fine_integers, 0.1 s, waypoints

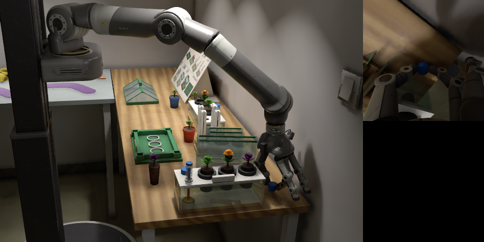R 687 -413 45, 4 -8 -100, 48 -87 9, 25, tips 0 -26 175, 30 107 171, 0 22 177, -30 105 171. Base. Camera 132 -1495 734, 20 90 -38, 98 -21 2
68725,-41340,4476,29596,7640,314,2471,0,-2617,17523,3034,10654,17092,0,2184,17712,-3034,10537,17140,0,0,0

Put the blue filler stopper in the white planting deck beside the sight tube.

68612,-41198,15129,29588,7815,308,1054,0,-1417,17123,3034,9725,17592,0,512,17105,-3034,9828,17454,54,0,1
